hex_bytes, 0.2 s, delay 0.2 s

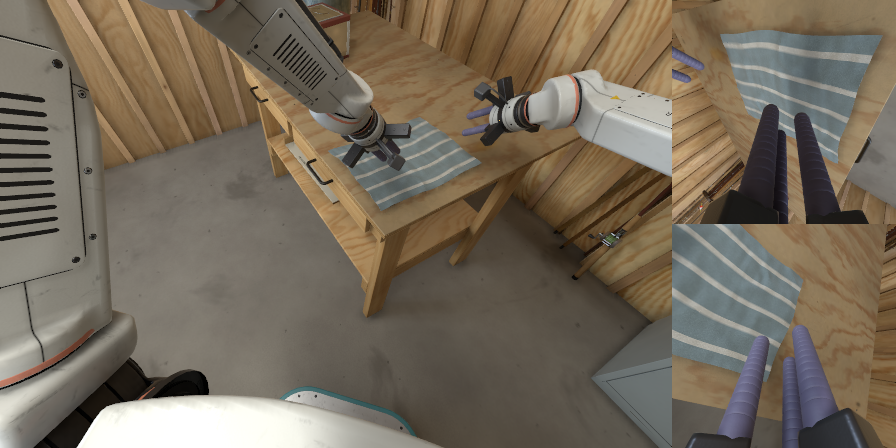R 344 449 640, -24 68 69, -25 -73 63, 32. L 120 444 539, 46 77 44, -58 64 -51, 22. Camera 1368, 0 80 59, 100 0 0

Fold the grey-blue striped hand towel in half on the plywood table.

7EE7258DD800800800B9B8118C78F180D80D7D4D5D
